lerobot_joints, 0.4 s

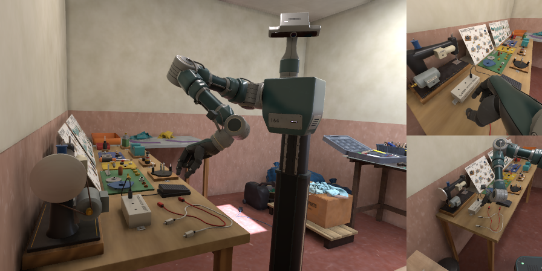R joints 105 23 -129 118 -115 100 27, 501 -141 991, 59 -7 -81, -12 -99 -1, 14, tips 15 26 124, 16 67 125, 6 44 74, -10 40 66, -21 39 60. Torso joints 754. Base. Camera 1064 392 1203, -77 -63 -12, -64 77 4
{"j1.pos": 105.4, "j2.pos": 22.6, "j3.pos": -129.1, "j4.pos": 118.4, "j5.pos": -115.1, "j6.pos": 99.5, "j7.pos": 27.0, "grip.pos": 15, "thumb_x.pos": 15.5, "thumb_y.pos": 26.2, "thumb_z.pos": 124.1, "index_x.pos": 15.5, "index_y.pos": 66.7, "index_z.pos": 125.4, "middle_x.pos": 6.1, "middle_y.pos": 43.8, "middle_z.pos": 74.2, "ring_x.pos": -10.1, "ring_y.pos": 40.2, "ring_z.pos": 66.2, "little_x.pos": -21.3, "little_y.pos": 39.1, "little_z.pos": 59.7, "t1.pos": 754.2, "forward.pos": 0.0, "left.pos": 0.0, "turn_left.pos": 0.0}

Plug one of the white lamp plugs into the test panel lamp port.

{"j1.pos": 98.0, "j2.pos": 20.3, "j3.pos": -132.2, "j4.pos": 113.7, "j5.pos": -120.1, "j6.pos": 97.1, "j7.pos": 30.3, "grip.pos": 15, "thumb_x.pos": 14.7, "thumb_y.pos": 25.5, "thumb_z.pos": 124.4, "index_x.pos": 14.7, "index_y.pos": 67.5, "index_z.pos": 125.9, "middle_x.pos": 6.0, "middle_y.pos": 43.7, "middle_z.pos": 73.5, "ring_x.pos": -10.2, "ring_y.pos": 40.4, "ring_z.pos": 65.3, "little_x.pos": -21.0, "little_y.pos": 39.1, "little_z.pos": 59.8, "t1.pos": 754.2, "forward.pos": 0.0, "left.pos": 0.0, "turn_left.pos": 0.0}
